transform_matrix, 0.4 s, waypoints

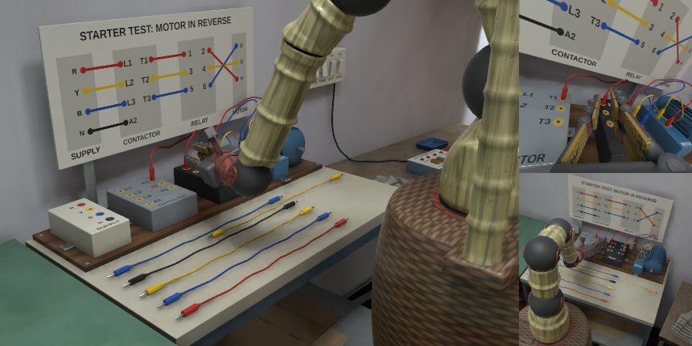R 714 19 130, 94 -32 -14, -25 -89 38, 19. Base. Camera -239 847 561, 63 -69 -35, -74 -67 -1
matrix: 0.250 -0.249 0.936 0.714 0.324 -0.889 -0.323 0.019 0.912 0.384 -0.141 0.130; gripper: 0.019
base: 0.000 0.000 0.000

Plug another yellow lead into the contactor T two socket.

matrix: 0.297 0.134 0.945 0.687 0.851 -0.485 -0.199 0.039 0.432 0.864 -0.258 0.143
